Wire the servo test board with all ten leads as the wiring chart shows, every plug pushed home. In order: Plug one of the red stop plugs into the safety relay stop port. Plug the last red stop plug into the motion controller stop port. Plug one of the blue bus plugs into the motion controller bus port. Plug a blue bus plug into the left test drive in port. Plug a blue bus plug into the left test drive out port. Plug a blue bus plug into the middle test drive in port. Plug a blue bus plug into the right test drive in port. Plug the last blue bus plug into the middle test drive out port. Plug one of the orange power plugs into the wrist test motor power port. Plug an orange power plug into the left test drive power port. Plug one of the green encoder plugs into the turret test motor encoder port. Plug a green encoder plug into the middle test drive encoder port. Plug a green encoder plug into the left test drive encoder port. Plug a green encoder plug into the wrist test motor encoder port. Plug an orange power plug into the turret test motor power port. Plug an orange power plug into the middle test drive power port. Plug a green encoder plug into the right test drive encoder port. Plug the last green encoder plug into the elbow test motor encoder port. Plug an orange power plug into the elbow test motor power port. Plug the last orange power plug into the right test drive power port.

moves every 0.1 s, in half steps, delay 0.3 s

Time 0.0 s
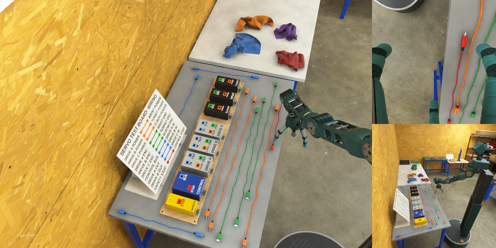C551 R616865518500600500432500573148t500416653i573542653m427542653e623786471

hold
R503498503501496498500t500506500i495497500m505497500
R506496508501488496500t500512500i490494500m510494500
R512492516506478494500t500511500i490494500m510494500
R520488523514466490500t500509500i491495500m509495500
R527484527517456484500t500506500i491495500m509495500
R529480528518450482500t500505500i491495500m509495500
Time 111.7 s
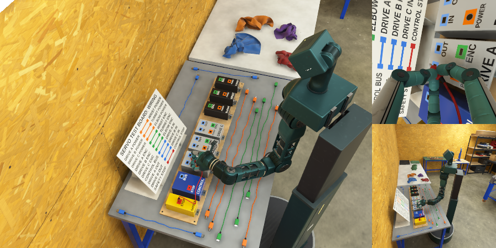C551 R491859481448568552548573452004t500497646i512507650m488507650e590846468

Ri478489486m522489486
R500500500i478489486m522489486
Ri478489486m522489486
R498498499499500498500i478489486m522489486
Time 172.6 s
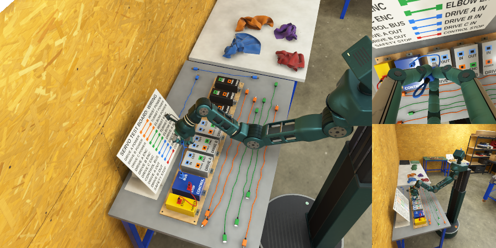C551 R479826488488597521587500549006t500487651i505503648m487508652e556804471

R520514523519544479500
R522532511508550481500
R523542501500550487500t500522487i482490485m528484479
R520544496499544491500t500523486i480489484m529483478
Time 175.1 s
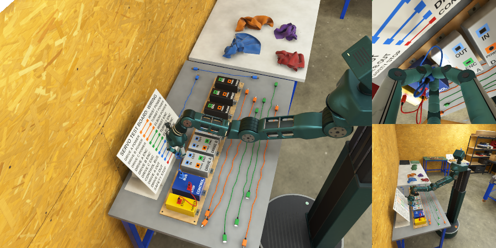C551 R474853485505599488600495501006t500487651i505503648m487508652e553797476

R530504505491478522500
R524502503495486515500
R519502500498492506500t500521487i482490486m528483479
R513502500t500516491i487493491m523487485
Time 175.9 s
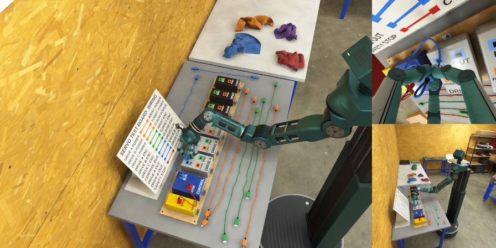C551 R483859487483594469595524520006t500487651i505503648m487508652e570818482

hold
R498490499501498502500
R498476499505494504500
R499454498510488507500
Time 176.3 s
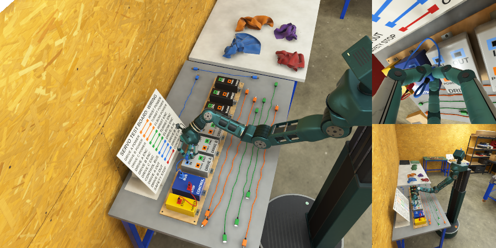C551 R483859487483594469595524520006t500487652i505503648m487508652e570818482

R497438495515482511500
R500426494521478515500
R505420491526474516500
R514420490532472518500t500518490i486493490m524486483
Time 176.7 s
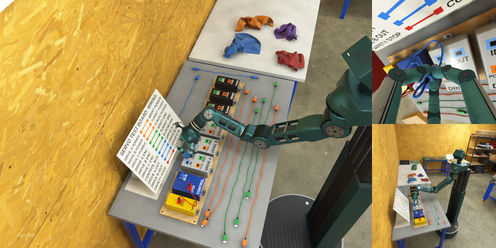C551 R483854487481594472593526525006t500487652i505503648m487508652e569818482

R523424486536472519500t500521488i483491487m527484480
R536438479537472517500t500523486i481489485m530482477
R546456474537472515500t500524485i479489483m531482475
R554486466533472510500
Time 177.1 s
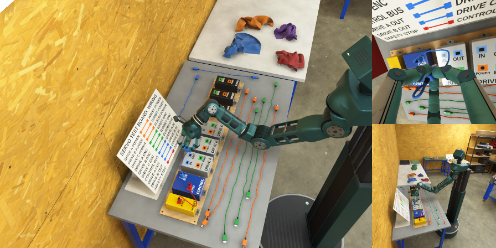C551 R484837486473595487583530547006t500487652i505503648m487508652e569817480

R557512463525474501500i480489483
R558536461516478495500
R552550466507482490500
R542562471498488487500t500522487i482490486m528483479
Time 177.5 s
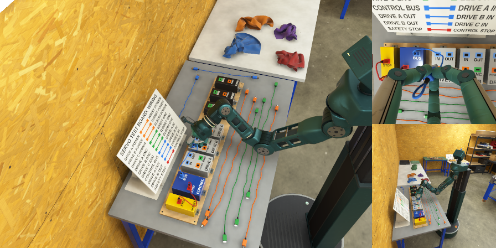C551 R492827481462592505568524569006t500487651i504503648m487508652e573823475

R532568478490496484500t500517491i488494492m523486485
R514574488478504483500i488494491
R497574497470514481500i488494491m523486484
R478568510466524481500i487494491m523486484
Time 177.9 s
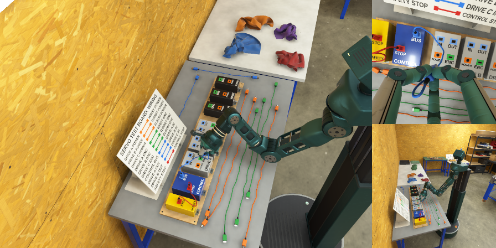C551 R503837474466594507559516579006t500487651i504503648m487508652e580830470

R466556521465532483500t500518489i486493490m524485483
R456536526469536486500t500521487i483491487m527484479
R453520532472538489500t500523486i481490485m530482477
R455508530479534494500t500524485i480489483m531481475
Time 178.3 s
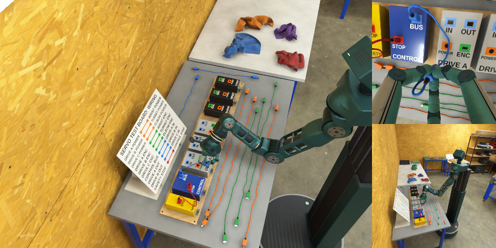C551 R504852472479597491568521570006t500487652i505503648m487508652e583832472

R462504530485530493500i480489483
R467502527487528494500i480489483
R470502524489526495500
R472502523491522495500
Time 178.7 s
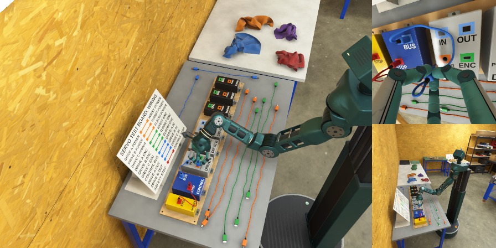C551 R495858478484595475585526545006t500487651i504503648m487508652e578827477

R472500523493518496500
R477500520497512497500
R481500515498508499500
R486500510
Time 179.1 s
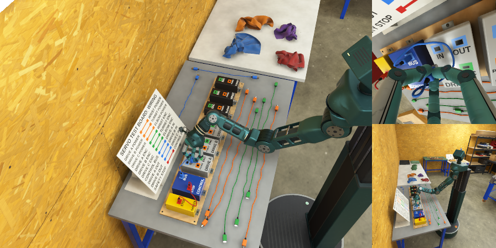C551 R488859483483594470593525526006t500487651i504503648m487508652e573822480

R489500507
R495500503
hold
hold
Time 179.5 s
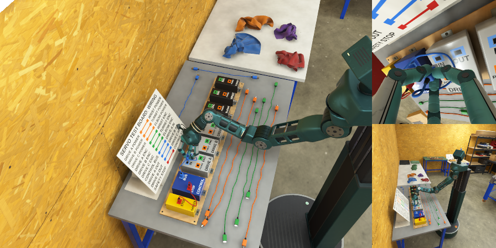C551 R484859486483593469595524519006t500487651i504503648m487508652e570818482

hold
R500502500
R500506500501500498500
R500512500
R498516499501498496500
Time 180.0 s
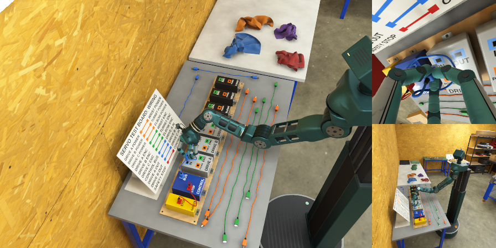C551 R483859487483593469595524519006t500487651i504503648m487508652e570818482

R500518500
R500516500502500499500
R500516500
R500514500
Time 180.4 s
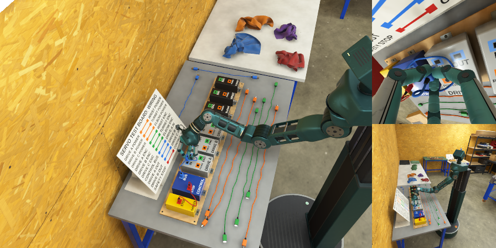C551 R483861487484594469595522520006t500487651i504503648m487508652e569817482

R500508500
R500506500
Ri480490484m531481475
hold
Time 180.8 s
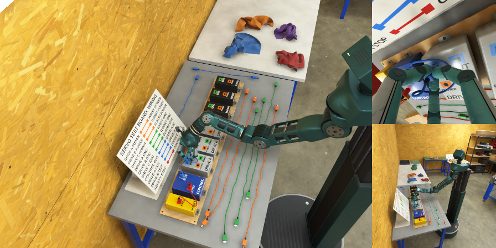C551 R483864487485594470596522520006t500487651i504503648m487508652e569817482

hold
R500506500t499531478i472485474m538477464
R500510500t499532476i471484471m539476461
R499514498501500498500i471484471m540476460
R499520498i471484471m540476460
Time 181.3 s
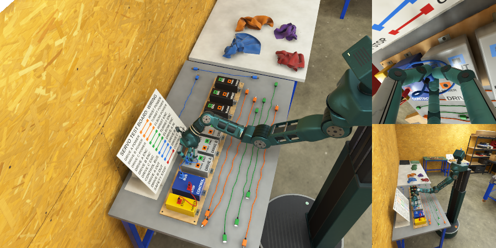C551 R483865487485594470596522520006t500488651i504502648m487508652e569817482

R497524495
R499526496
R498528493
R498530493
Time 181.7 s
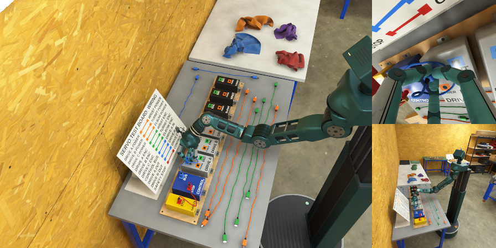C551 R483866487485594470596521520005t500488651i504502647m487508651e569817482

hold
Rt500532476i471483470m540477462
hold
hold
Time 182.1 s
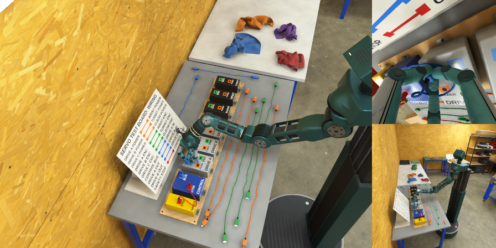C551 R483868487485594470596522520005t500488651i504502647m487508651e569817482

R499510498t500518490i483490487m523487484
R500502500t500499500i499500500m501500500
R500500500i501500500m499500500
Rt500499500i501501500m499500500
Rt500499500i502501500m499500500
R501500498t500498500i502501500m499501500
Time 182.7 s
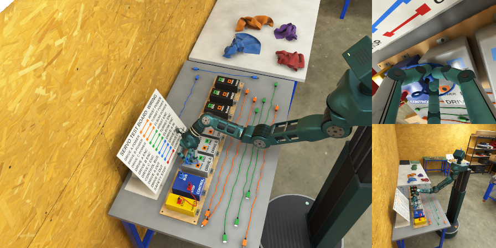C551 R483867487486594470596521520008t500486651i504503648m485508652e569817482

R500494500t500494500i509505502m496502500
R501486502t500493500i510506503m496503500
R503474505i510506504m497501500
R504464507t500498501
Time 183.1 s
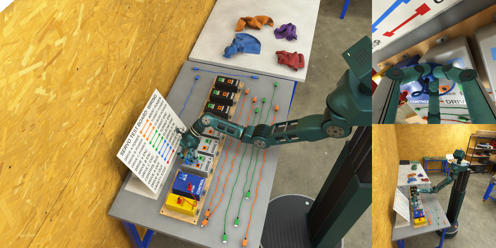C551 R483867487486594470596521520012t500484652i507504648m484509652e569817482

R505460510i504502502
R505460510
R502468507
R501480502
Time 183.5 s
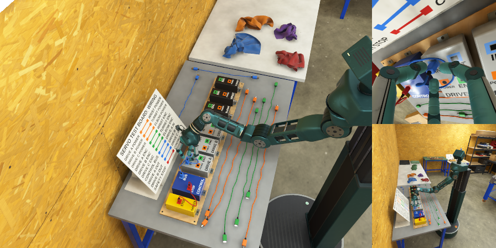C551 R483861488485594471596521520027t500477652i517510652m481511652e569817482

hold
R500498500
hold
hold
